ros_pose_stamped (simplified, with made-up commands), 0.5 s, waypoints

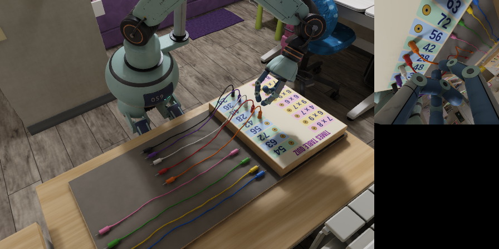R 466 171 139, 1 -59 -81, 1 -81 59, 19, tips 0 28 101, 10 6 147, -10 6 147. Base. Camera 948 -386 780, -61 34 -72, 54 84 -7
pose: {position: {x: 0.4658, y: 0.1708, z: 0.1387}, orientation: {x: 0.950, y: 0.008, z: 0.004, w: 0.311}}
gripper: {position: 0.0185}
thumb: {thumb_x: 0.0000, thumb_y: 0.0281, thumb_z: 0.1011}
index: {index_x: 0.0102, index_y: 0.0062, index_z: 0.1467}
middle: {middle_x: -0.0105, middle_y: 0.0055, middle_z: 0.1469}
base: {forward: 0.0000, left: 0.0000, turn_left: 0.000}

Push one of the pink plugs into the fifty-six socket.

pose: {position: {x: 0.4878, y: 0.0956, z: 0.1439}, orientation: {x: 0.999, y: 0.005, z: 0.000, w: 0.037}}
gripper: {position: 0.0183}
thumb: {thumb_x: 0.0000, thumb_y: 0.0281, thumb_z: 0.1022}
index: {index_x: 0.0107, index_y: 0.0058, index_z: 0.1467}
middle: {middle_x: -0.0103, middle_y: 0.0055, middle_z: 0.1469}
